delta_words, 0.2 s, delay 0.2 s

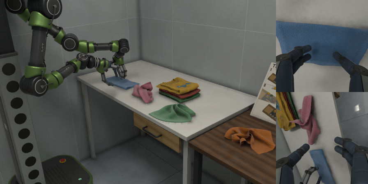R -167 572 1592, 55 82 17, -75 57 -33, 59, tips 0 -39 146, 12 37 147, -12 37 147. L -161 644 1856, 1 100 -2, -68 2 73, 51, tips 0 35 146, 12 -33 147, -12 -33 147. Base. Camera 1479, -2 38 92, 100 5 0

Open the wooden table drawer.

R down 1 open 1t500500500i500500500m500500500 L left 1 down 20 near 1 open 1t500500500i500500500m500500500 B500500500
